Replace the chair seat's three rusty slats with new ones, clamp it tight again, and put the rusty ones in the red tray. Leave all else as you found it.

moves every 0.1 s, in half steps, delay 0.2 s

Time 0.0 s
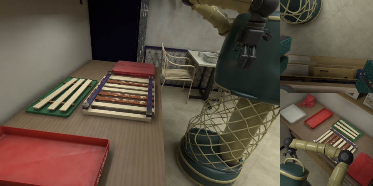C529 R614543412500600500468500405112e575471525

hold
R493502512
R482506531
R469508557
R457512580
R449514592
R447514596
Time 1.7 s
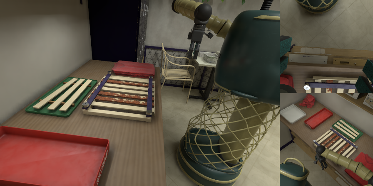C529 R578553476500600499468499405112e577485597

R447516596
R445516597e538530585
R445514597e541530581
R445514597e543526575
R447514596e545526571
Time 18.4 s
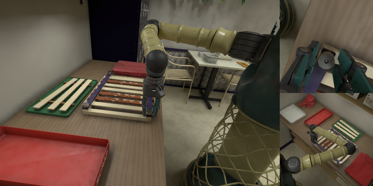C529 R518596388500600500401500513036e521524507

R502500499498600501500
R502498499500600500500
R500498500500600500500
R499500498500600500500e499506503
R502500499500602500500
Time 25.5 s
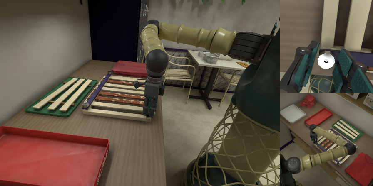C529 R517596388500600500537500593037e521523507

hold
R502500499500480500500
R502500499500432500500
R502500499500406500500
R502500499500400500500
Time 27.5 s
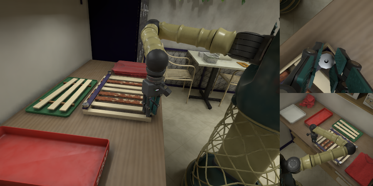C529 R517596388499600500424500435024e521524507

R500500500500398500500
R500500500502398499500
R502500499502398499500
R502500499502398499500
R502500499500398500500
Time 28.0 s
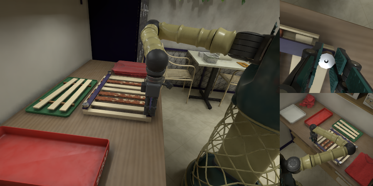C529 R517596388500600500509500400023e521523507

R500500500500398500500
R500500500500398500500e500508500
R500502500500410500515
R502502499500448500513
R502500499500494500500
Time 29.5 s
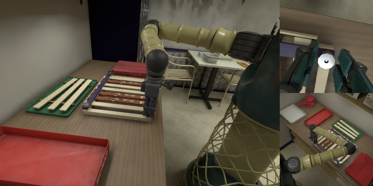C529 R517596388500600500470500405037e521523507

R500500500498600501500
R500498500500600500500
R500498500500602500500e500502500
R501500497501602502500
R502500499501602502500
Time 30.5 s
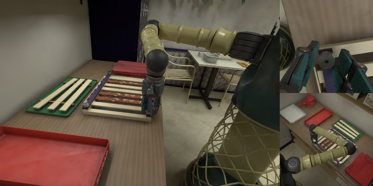C529 R517596388500600500425500566037e521524507

R503498501500602500500
R502500499501602502500
R501500497501600502500
R501500497498600501500e500508500
R500498500498602501500
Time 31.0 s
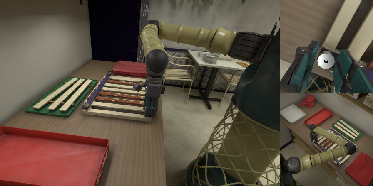C529 R517596388500600501502499600037e521523507

R501500502500600500500
R502500499500566500500
R502500499500526500500
hold
hold
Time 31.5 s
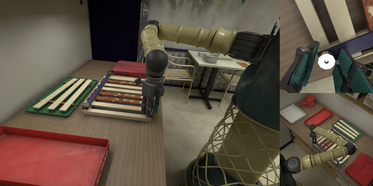C529 R517596388500600500571500570037e521524508

hold
hold
R501498497
hold
R501500497
hold
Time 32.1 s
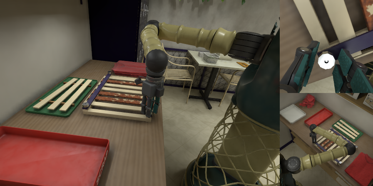C529 R517596388500600500571500570037e521524508

hold
R503498501500500500484
R503496501500492500500
R500496500500456500500
R499498498500418500500
R502498499500402500500
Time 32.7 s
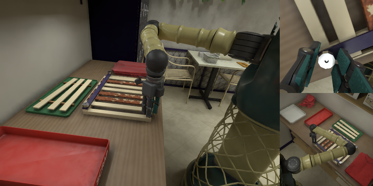C529 R517596388500600500566500575024e521524508

R502498499500398500500
R502498499500398500500e500502500
R502498499500398500500
R502498499500398500500
R502498499502400499500
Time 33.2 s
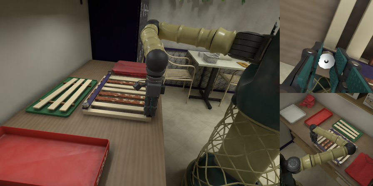C529 R517596388500600500491500600024e521523508

R502498499502400499500
R502498499500398500500e500506500
R502498499500398500500
R502498499500398500500
R502500499500398500500
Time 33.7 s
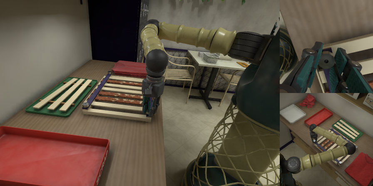C529 R517596388500600500409500542024e521524507

R502500499500398500500
R502500499502398499500
R502500499502398499500
R502500499502398499500e498508501
R502500499499398498500
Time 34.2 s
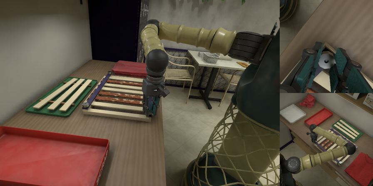C529 R517596388499600500413500450024e521523507

R502500499501400497500
R502500499502400499500
R502500499500398500500
R502500499500398500500
R502500499500398500500
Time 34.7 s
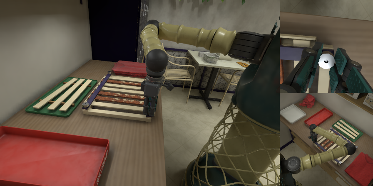C529 R517596388500600500490500401024e521523508

R502500499502398499500
R502500499502398499500
R502500499500398500515e500506500
R502500499500424500512
R502500499500464500500
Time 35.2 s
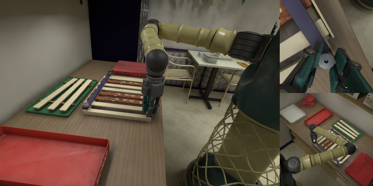C529 R517596388500600500575501434024e521523507

R499498498500518500500
R500498500500566500500
R502500499500594500500
R502500499500602500500
R500500500500602500500
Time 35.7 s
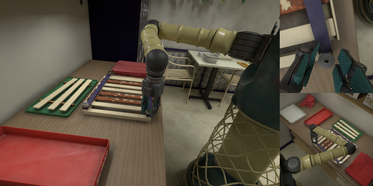C529 R517596388500600500571500430036e521523507

R500498500498602501500
R502498499499602503500e501506504
R502498499501600502500
R502500499500600500500
R502500499500602500500
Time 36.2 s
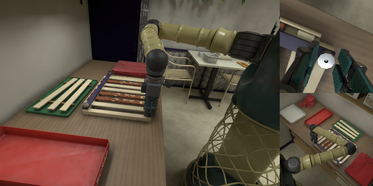C529 R517596388499600500492500400036e521523508

R500500500500602500500
R500498500500602500500
R502498499498602501500
R502498499498602501500e501506502
R500500500500600500500
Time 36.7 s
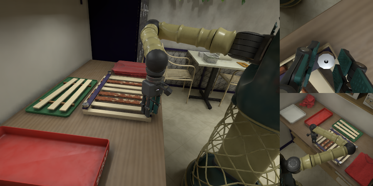C529 R517596388500600501415500448036e521523507

R500500500500602500500
R501498497501602502500
R502498499501600502500
R502500499500602500500
R502500499498602501500e502506506
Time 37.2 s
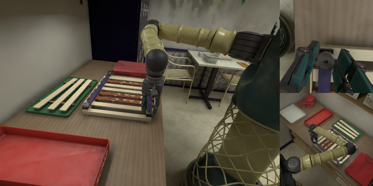C529 R517596388500600500408500539036e521523507

R500500500498602501500
R501500502500602500500
R502498499500602500500
R502498499501602502500
R502500499501600502500
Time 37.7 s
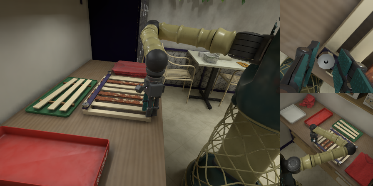C529 R517596388500600500489500599036e521523508

R502500499500602500500
R502500499500588500485e499506503
R500498500500550500500
R500500500500502500500
R502498499500450500500
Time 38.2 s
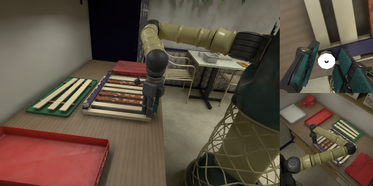C529 R517596388500600500565500576033e521524507

R502498499500412500500
R502498499500398500500
R502500499500398500500
R502500499500400500500
R502500499500400500500e500506500
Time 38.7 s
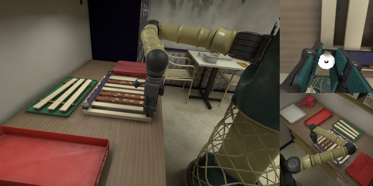C529 R517596388500600500522500597024e521523507

R502500499502398499500
R502500499502398499500
R502500499499398498500
R502500499499398498500
R502500499502398499500
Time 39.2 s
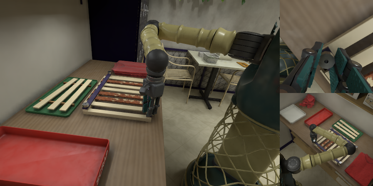C529 R517596388499600500427499569024e521523508

R502500499502398499500
R502500499500398500500e500508500
R502500499500398500500
R502500499499398498500
R502500499501398497500
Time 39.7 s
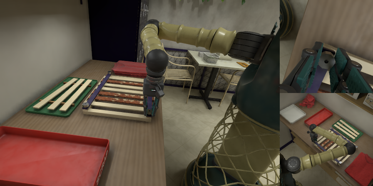C529 R517596388499600501401499490024e521523507

R502500499502398499500
R502500499500400500500
R502500499500400500500
R502500499500398500500
R502500499502398499500e498506501
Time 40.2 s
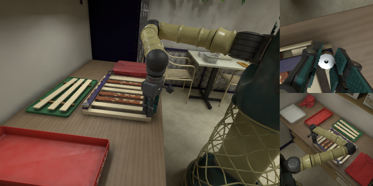C529 R517596388500600500450500413024e521523507

R501500497502398499500
R502500499502398499500
R502500499500398500500
R502500499500398500500
R502500499500400500515
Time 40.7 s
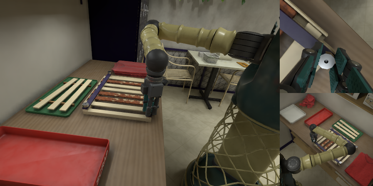C529 R517596388500600501542501409024e521523507

R502500499500432500512
R501500497500472500500
hold
R500498500
hold
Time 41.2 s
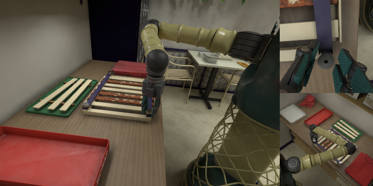C529 R517596388499600500590501457036e521523507

hold
hold
hold
R502500499500542500500
R502498499500584500500
R500498500500600500500e500506500
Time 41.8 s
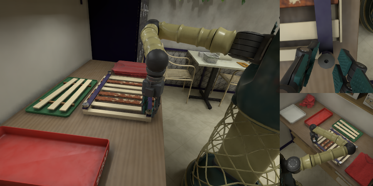C529 R517596388499600500589501454036e521523507

R500498500500602500500
R500500500500602500500
R502498499500602500500
R502498499500602500500
R502498499500602500500
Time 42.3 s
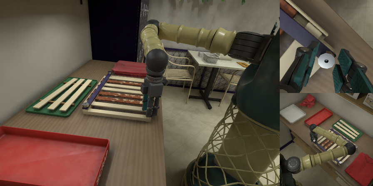C529 R517596388500600500525500403036e521523507

R500500500499602503500
R500500500501602502500e499506503
R502500499500602500500
R502500499500602500500
R502498499498600501500
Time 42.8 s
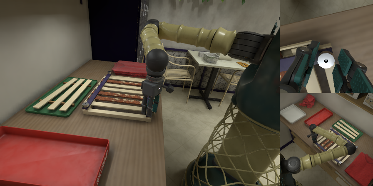C529 R517596388500600501429500430036e521523507

R502498499498600501500
R502500499500602500500
R500500500500602500500
R500498500501602502500e499506498
R502498499501602502500
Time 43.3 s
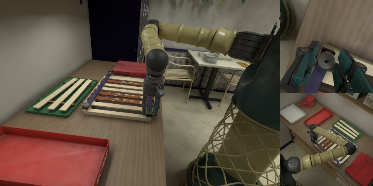C529 R517596388500600500402500517036e521523507

R502500499500602500500
R502500499498602501500
R500500500498602501500
R500498500500602500500
R502498499500600500500
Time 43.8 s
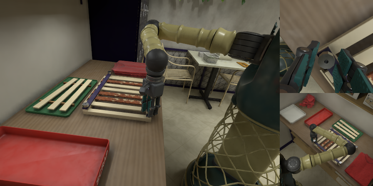C529 R517596388500600500449500586036e521523507

R502500499501600502500e498506501
R502500499501602502500
R502500499500600500485
R502498499500574500500
hold
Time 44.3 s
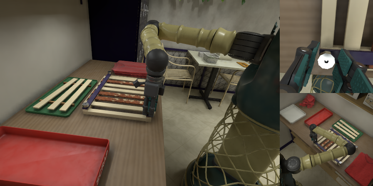C529 R517596388500600500548500587036e521524507

R500498500500480500500
R502498499500432500500
R502498499500406500500
R502498499500398500500
R502498499500398500500e500508500
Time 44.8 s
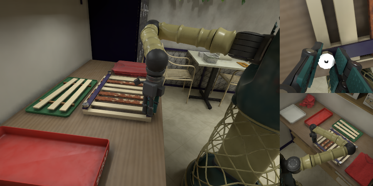C529 R517596388500600500549500587025e521523507

R502498499500400500500
R502498499502400499500
R502500499502398499500
R502500499499398498500
R502500499499398498500
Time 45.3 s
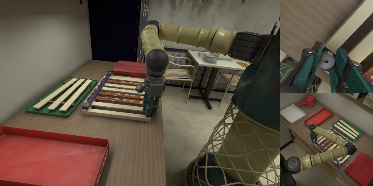C529 R517596388499600501450499586024e521524507

R502500499500398500500
R502500499502398499500
R502500499502398499500
R502500499500398500500e500506500
R502500499500398500500
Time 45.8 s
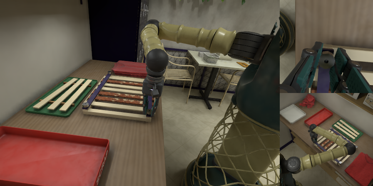C529 R517596388500600501400500509024e521523507

R502500499500398500500
R502500499502398499500
R502500499502398499500
R502500499501398497500
R502500499499398498500
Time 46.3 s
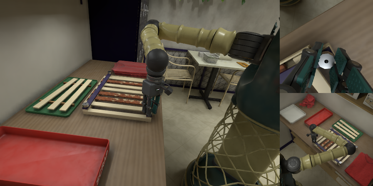C529 R517596388499600501435500424024e521523507

R502500499500398500500e501506504
R502500499500398500500
R502500499502400499500
R502498499502400499500
R502498499500398500500
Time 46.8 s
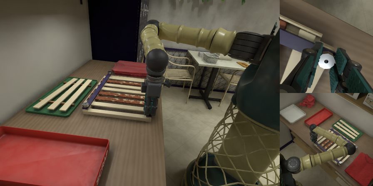C529 R517596388500600500515500401024e521523508

R502498499500398500500
R500496500500406500504
R500494500500430500500
R502494499500456500500
R502496499500480500500
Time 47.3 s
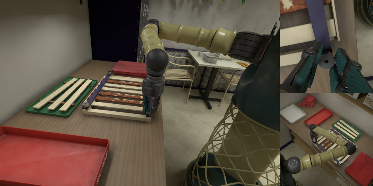C529 R517595388500600500588500453024e521522507

hold
hold
R500498500500500500500
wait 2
R502486499500516500500e500506500
R502476499500532500500
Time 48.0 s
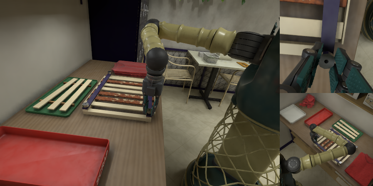C529 R517595388500600500596500472024e521522508

R503480508500536500500
R503488519500536500500
R503498537500538500500
R500506546500538500500
R489510544502536499500
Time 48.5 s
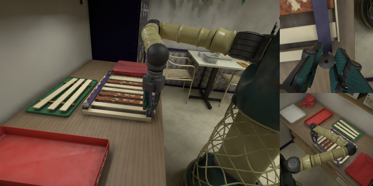C529 R518591390500600500586500449024e523523510

R475512534502536499500
R459514521501538502500
R450516512501538502500
R450516508500536500500
R456516503500536500500
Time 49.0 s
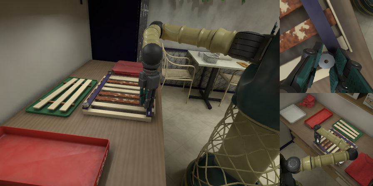C529 R512594400500600500563500422024e529525519

R472512502501536502500
R486510500501538502500
R494508499499538503500
R500506500499534503500
R502502499500520500500
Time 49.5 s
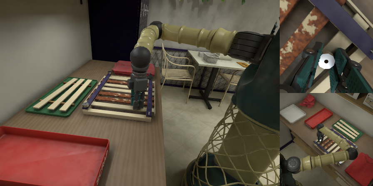C529 R502598401500600501532500405024e528525518

R502500499
hold
hold
R502500499500500500516
R502500499500502500500
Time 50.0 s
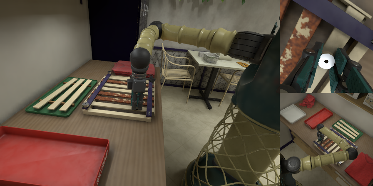C529 R502599401500600500517500401024e528525518

hold
R502496499
R502484499
R500472500500502500500
R490466500500516500500
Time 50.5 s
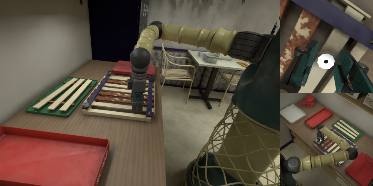C529 R502597401500600500516500401040e528525518

R476466497500532500506
R454476493500538500500
R431490491501538502500
R411498490501538502500
R398500489500540500500e475498466
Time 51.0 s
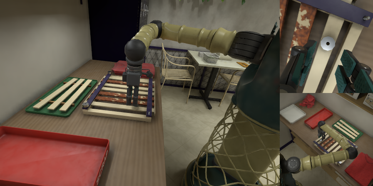C529 R493591400500600500490500401046e526523515

R395500487500540500500
R395500487501538502500
R395498487499538503500
R397498487499538503500
R404498490499538503500
